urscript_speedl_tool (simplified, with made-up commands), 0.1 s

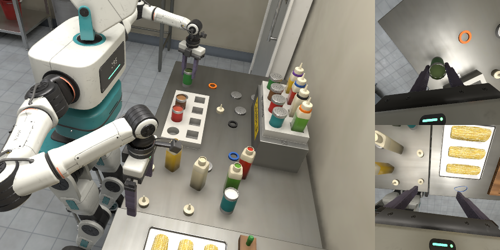R -54 723 528, 0 100 0, -22 0 -98, 128. L 100 869 1394, 0 100 0, 85 0 -53, 49. Base. Camera 1780, 7 66 75, 99 -11 0

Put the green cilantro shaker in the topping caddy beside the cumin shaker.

right: speedl(in_tool([0.000, 0.000, 0.000, 0.00, 0.00, 0.00]), a=5)
right: rq_move(0)
left: speedl(in_tool([0.001, 0.001, 0.004, 0.00, 0.00, 0.00]), a=5)
left: rq_move(177)
set_base([0.000, 0.000, 0.00])
